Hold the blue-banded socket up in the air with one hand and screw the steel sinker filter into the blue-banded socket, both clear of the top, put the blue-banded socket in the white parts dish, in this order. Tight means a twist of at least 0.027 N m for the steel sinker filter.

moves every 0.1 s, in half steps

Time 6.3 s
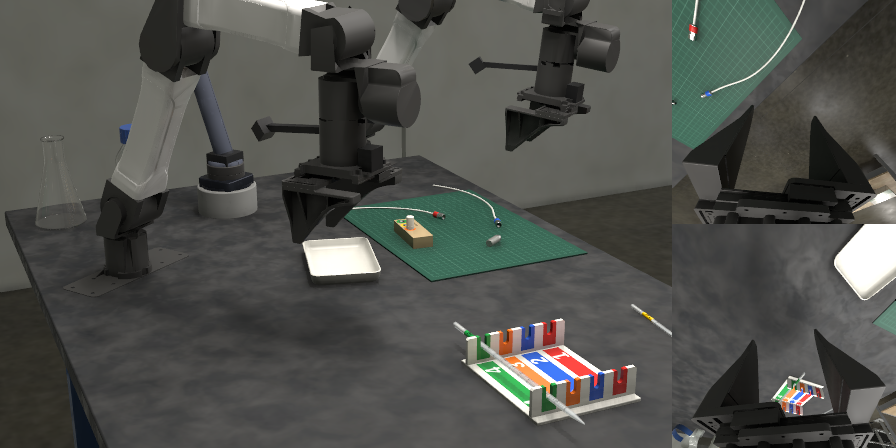C518 R490611589501600500558500582075 L576616711500600499557500582075

R500500500500500500460 L500500500500500500460
R508504503499492496460 L500502494499504499460
R520510509499482490460 L500506486497512500470
R537518514499466482472 L500508475494520500500
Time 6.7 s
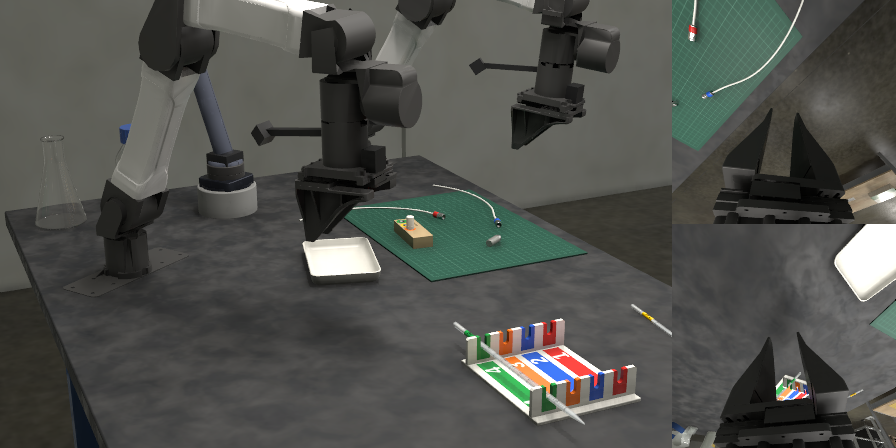C518 R493612590504600500552498586024 L575616709501600498560501580030

R552526521496450473500 L499510465490530499500
R561532527493440467500 L497512458487536499500
R564532530492436466500 L496512456487538499500
R565530534490434465500 L496512453489540497500
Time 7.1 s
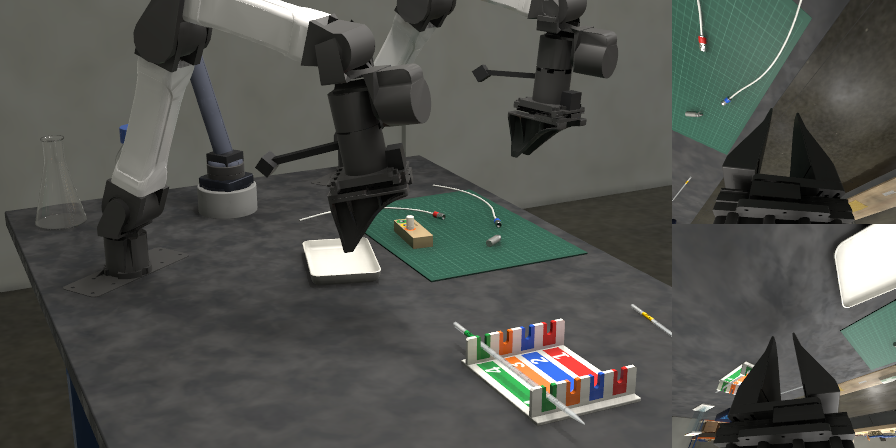C518 R504618595524597501516495599023 L575618702500600491576506564030

R565526540487432465500 L496512453489540497500
R564522544484434465500 L494512452489540497500
R562520545484434465500 L493512450489540497500
R559514548484436465500 L492512449489538497500
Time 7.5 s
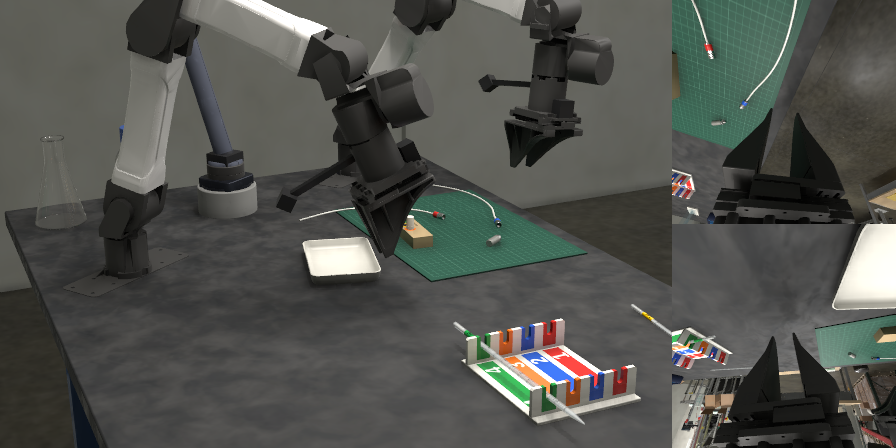C518 R515622602543590506474506596023 L574620693499599484590508543030

R556510554483436463500 L490514448487538496500
R554506557480438463500 L489514449487538496500
R551504562477438460500 L489514449487540496500
R545498565477438460500 L486512449487540496500
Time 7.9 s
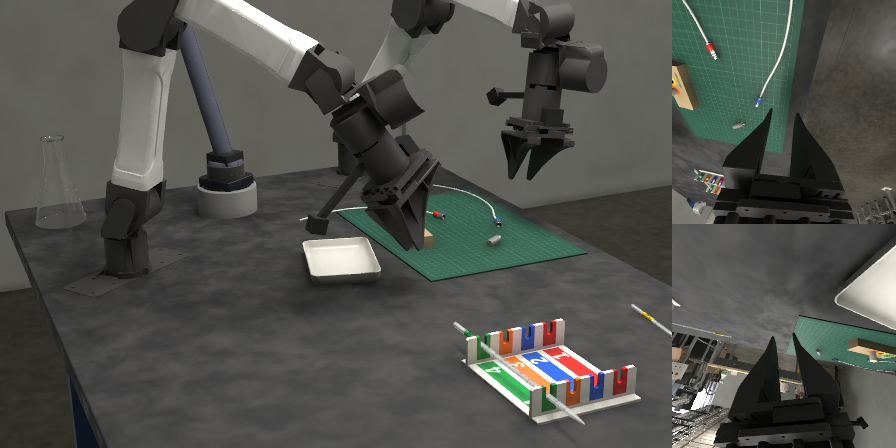C518 R525624613559579516442528577023 L571623684497597477598507519030

R538494567476438459500 L486510449487540496500
R532490569476440459500 L483510449489538494500
R527486575476442456500 L482510450489538494500
R521480578476444456500 L482508450486538494500
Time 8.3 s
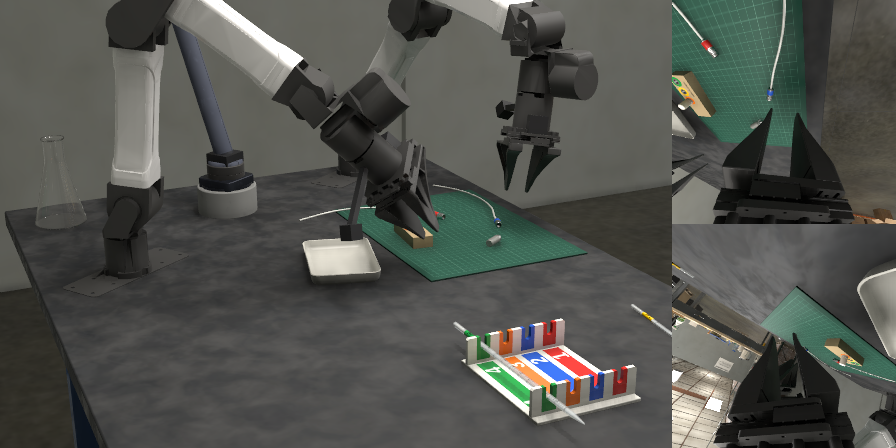C518 R531622626570566529430555545023 L568624675494595470600504495030

R514478582475444455500 L480510449486540494500
R507474583473446453500 L477512449487540496500
R498470583473446450500 L477512449489538494500
R490466583475448449500 L475510446486538494500
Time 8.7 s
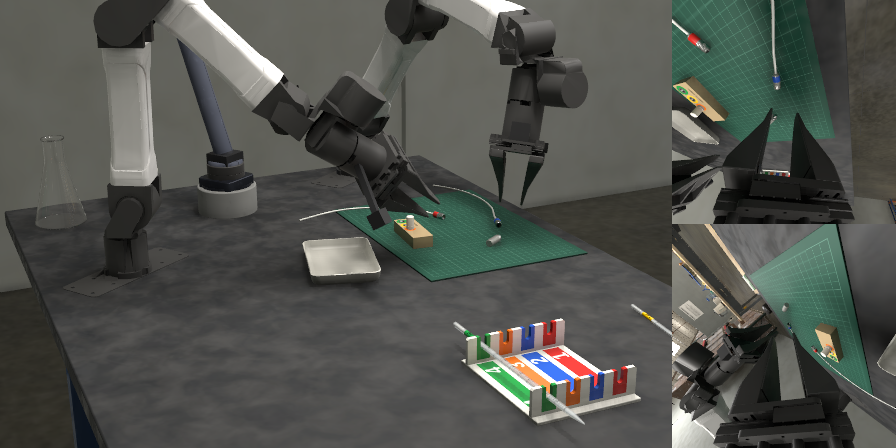C518 R532618641574551544440579511023 L564626665490593465596500471030

R480464585473448448500 L473508448484538493500
R472462585473452448500 L470506448484538493500
R465458583475454446500 L468506450487538493500
R463462573479460453500 L470504456489534494500
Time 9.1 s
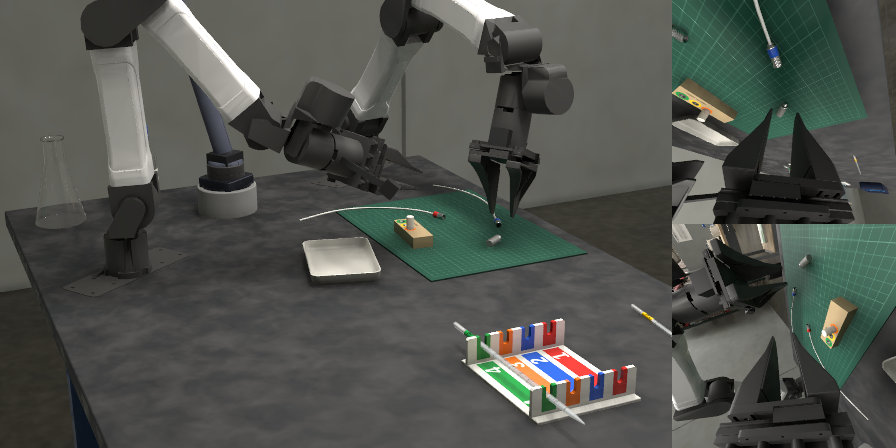C518 R527611656573535559470593482023 L559627656485590459586492450030

R467470555484470462500 L477504466490526496500
R476480535490480476500 L484502476493516499500
R487488518494490486500 L493502487496508499500
hold
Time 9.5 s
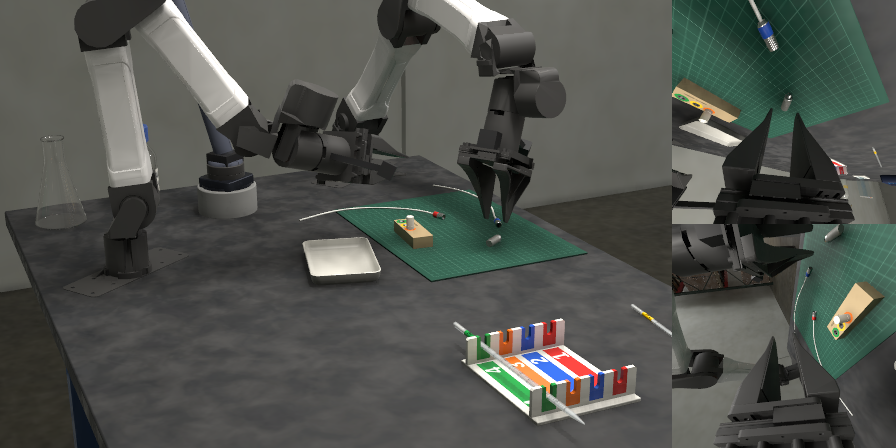C518 R523608662570529565485595473023 L556627653483589458581488443030

hold
hold
L500510497500504500500
L501520496499506499500
L501528493497506497500
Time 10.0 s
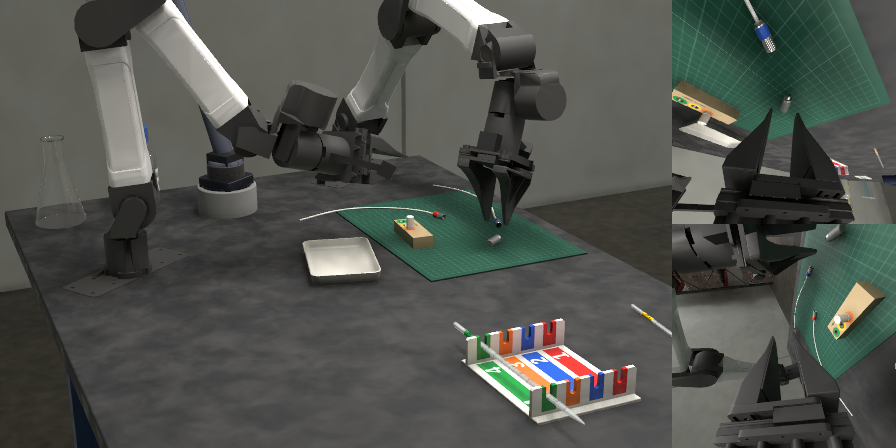C518 R523608662570529565485595473023 L556628653482589458580488442030

L500532492497506497500
L500530494
L500526497
L500520500
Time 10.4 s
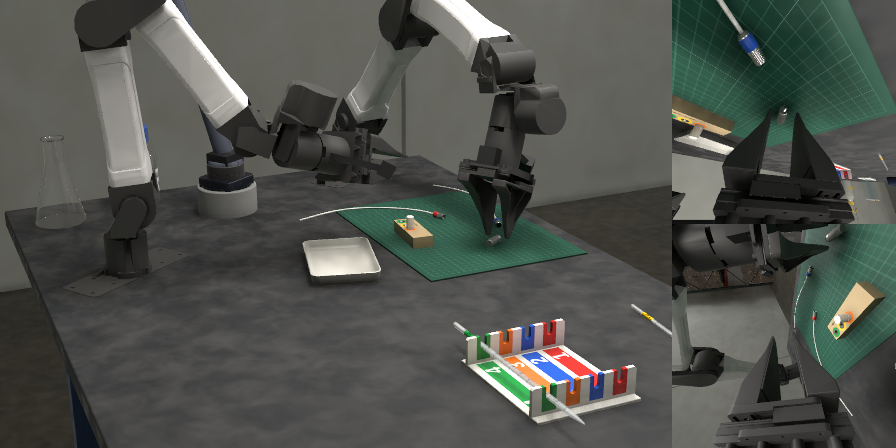C518 R523608662570529565485595473023 L557633652483589457579487440030

L499516499
hold
hold
L500506497499502501478
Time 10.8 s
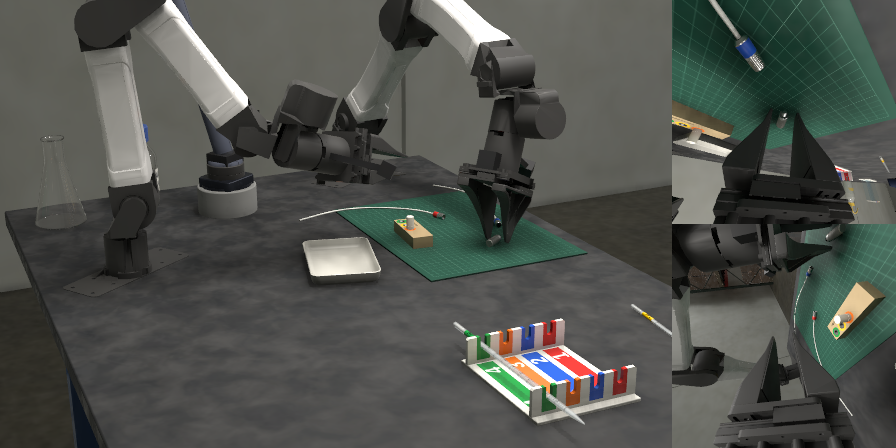C518 R523608662570529565485595473023 L557635652483589457579487440030

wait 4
L499506499500502500496
hold
hold
L499490501
R501496501 L494472506499502501500
